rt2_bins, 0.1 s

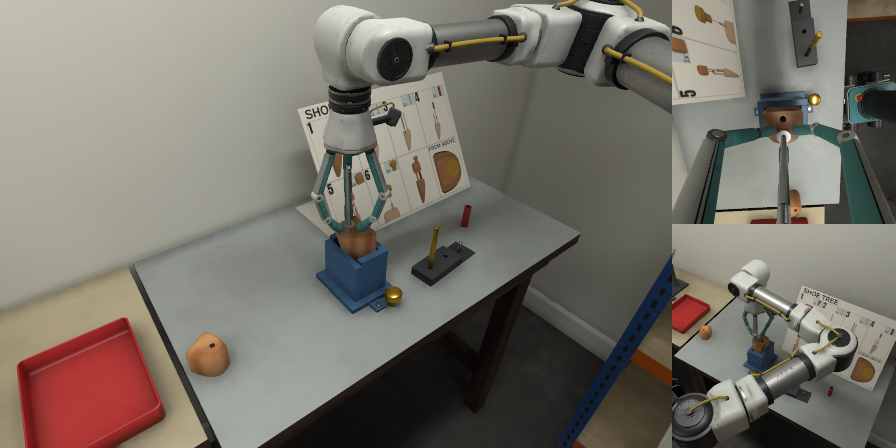R 538 -93 157, 0 -1 -100, -78 62 -1, 27, tips 0 -20 199, 17 10 199, -17 10 199. Base. Camera 112 298 577, 61 -52 -59, -65 -76 -1

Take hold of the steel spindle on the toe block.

0 128 128 128 128 129 170 215 128 128 128 128 128 128 128 128 128 128 128 128
